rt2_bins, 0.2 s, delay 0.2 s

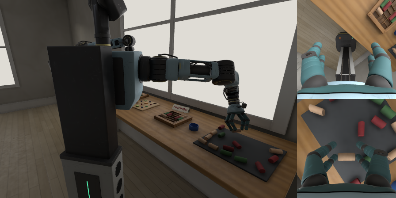R 288 -657 873, -47 -15 -87, -30 95 0, 45, tips 19 -31 131, 19 30 131, -19 31 131, -19 -31 131. L 369 -9 1122, 0 0 -100, 0 -100 0, 112, tips 19 66 131, 19 -66 131, -19 -66 131, -19 66 131. Base. Camera -580 -334 1283, 93 20 -29, 21 -98 0

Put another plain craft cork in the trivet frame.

0 140 165 130 128 129 103 152 128 128 128 128 128 128 128 128 128 128 128 128 128 128 128 128 128 128 0 128 128 128 128 128 128 128 128 128 128 128 128 128 128 128
